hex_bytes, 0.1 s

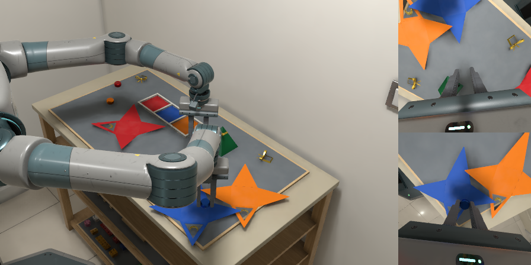R 36 1044 989, 1 100 0, 100 -1 0, 30. L 12 1007 1246, -1 100 -5, -100 -1 8, 34. Base. Camera 1115, 1 61 79, 100 -2 0

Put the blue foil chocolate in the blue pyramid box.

81B7CB81A8047F880ECA1800800800800800800BCE800800800
